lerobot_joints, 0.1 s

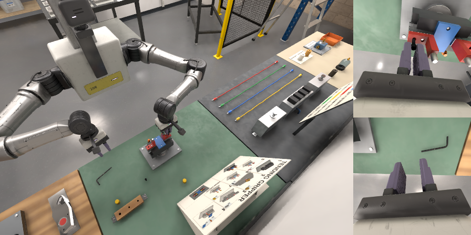R joints 96 49 -93 131 -104 83 74, 441 -168 180, 32 5 -94, 16 -99 0, 28. L joints 85 35 -82 105 -93 96 69, 505 132 150, 0 0 -100, -1 -100 0, 9. Torso joints 342. Base. Camera 893 -89 868, -47 34 -81, 59 81 0
{"right_j1.pos": 96.1, "right_j2.pos": 48.7, "right_j3.pos": -92.7, "right_j4.pos": 131.0, "right_j5.pos": -104.1, "right_j6.pos": 83.4, "right_j7.pos": 74.0, "right_grip.pos": 30, "left_j1.pos": 84.5, "left_j2.pos": 35.1, "left_j3.pos": -82.4, "left_j4.pos": 105.2, "left_j5.pos": -93.1, "left_j6.pos": 95.6, "left_j7.pos": 68.9, "left_grip.pos": 9, "t1.pos": 342.4, "forward.pos": 0.0, "left.pos": 0.0, "turn_left.pos": 0.0}

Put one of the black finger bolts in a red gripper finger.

{"right_j1.pos": 96.1, "right_j2.pos": 48.7, "right_j3.pos": -92.6, "right_j4.pos": 131.0, "right_j5.pos": -104.1, "right_j6.pos": 83.4, "right_j7.pos": 74.1, "right_grip.pos": 30, "left_j1.pos": 83.9, "left_j2.pos": 35.0, "left_j3.pos": -82.8, "left_j4.pos": 105.1, "left_j5.pos": -93.8, "left_j6.pos": 95.1, "left_j7.pos": 68.9, "left_grip.pos": 0, "t1.pos": 342.4, "forward.pos": 0.0, "left.pos": 0.1, "turn_left.pos": 0.0}
